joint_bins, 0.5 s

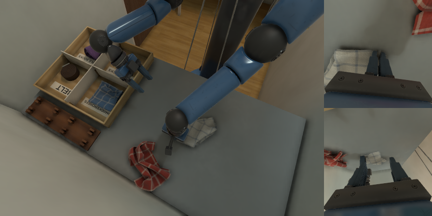R joints 20 0 93 40 -107 -104, 411 -192 143, -2 67 -75, -100 -3 0, 60. L joints -25 27 42 0 -69 -154, 517 12 14, 0 -1 -100, 2 -100 1, 9. Torso joints 786. Base. Camera 664 68 731, -30 -22 -93, -50 86 -4

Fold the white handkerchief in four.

128 128 128 128 128 128 162 130 125 133 128 127 127 21 128 128 128 128
